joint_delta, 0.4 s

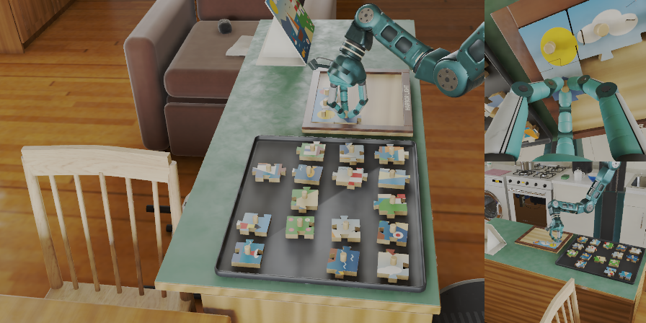R joints 51 26 83 40 -100 108, 418 -305 39, 0 0 -100, -85 -52 0, 7, tips 0 -12 152, 10 6 152, -11 6 151. Torso joints 674. Base. Camera 618 1096 879, 5 -82 -57, -100 0 -7

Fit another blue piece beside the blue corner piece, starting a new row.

R500500500500500499509t500494500i505502500m495502500 B500500500
